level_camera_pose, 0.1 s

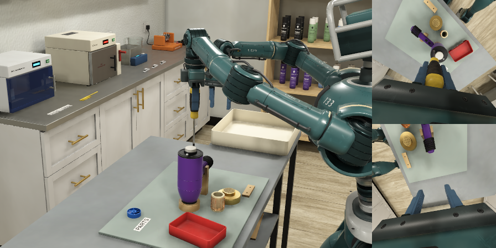R 135 509 1661, 0 100 1, -93 0 37, 52. L 35 440 1438, 0 100 0, 8 0 -100, 29. Base. Camera 1622, 1 33 94, 100 -2 0
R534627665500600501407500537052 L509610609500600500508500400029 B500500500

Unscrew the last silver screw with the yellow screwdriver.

L509612609500600500514500401001
